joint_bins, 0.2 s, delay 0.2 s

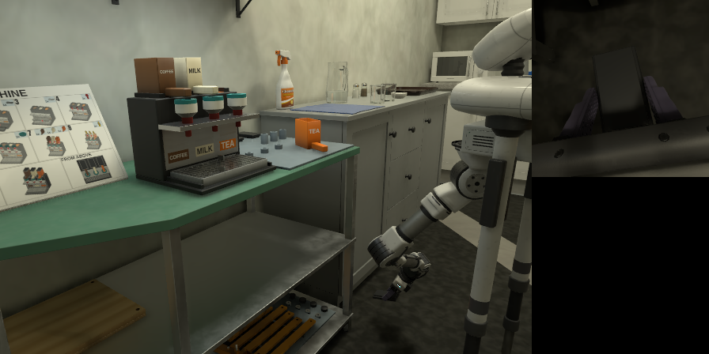R joints -37 45 131 94 -2 -76 65, 597 -163 129, 53 14 -84, 28 -96 2, 57. Torso joints 280. Base. Camera -243 1201 1103, 74 -61 -27, -64 -77 -3

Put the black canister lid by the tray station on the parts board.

127 129 128 130 128 127 129 92 143 128 128 128
